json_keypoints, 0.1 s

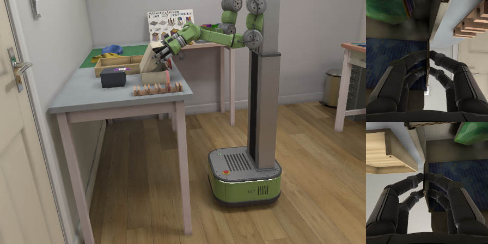R 549 -30 1030, 89 4 -45, -3 100 3, 0, tips 18 -11 145, 18 3 145, -18 7 145, -18 -7 146. L 533 183 1032, 87 11 -48, -14 99 -3, 0, tips 18 9 146, 18 -5 146, -18 -6 146, -18 8 146. Base. Camera 501 1908 1357, -5 -93 -38, -100 8 -6
{"right": {"points": [442.4, -35.0, 1084.0, 549.8, -39.9, 1029.8, 549.1, -19.9, 1030.4], "thumb": [18.0, -11.2, 145.0], "index": [18.4, 2.9, 144.7], "middle": [-18.4, 6.8, 144.6], "ring": [-18.4, -7.2, 145.9]}, "left": {"points": [428.4, 170.6, 1089.4, 531.5, 193.4, 1031.7, 534.3, 173.6, 1032.2], "thumb": [18.5, 9.1, 146.0], "index": [18.4, -4.9, 146.0], "middle": [-18.4, -5.7, 145.9], "ring": [-18.4, 8.1, 145.6]}, "base": [0.0, 0.0, 0.000]}

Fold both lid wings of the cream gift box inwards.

{"right": {"points": [428.0, -40.0, 1055.0, 542.2, -42.2, 1016.9, 540.9, -22.2, 1017.3], "thumb": [18.2, -1.1, 140.4], "index": [18.4, -12.0, 136.7], "middle": [-18.4, -7.3, 137.7], "ring": [-18.4, 10.7, 136.4]}, "left": {"points": [411.6, 172.2, 1059.7, 522.9, 194.1, 1019.3, 525.1, 174.2, 1019.6], "thumb": [18.4, -3.3, 140.3], "index": [18.4, 11.9, 137.1], "middle": [-18.4, 12.4, 136.4], "ring": [-18.4, -10.2, 136.3]}, "base": [0.1, -0.1, 0.000]}
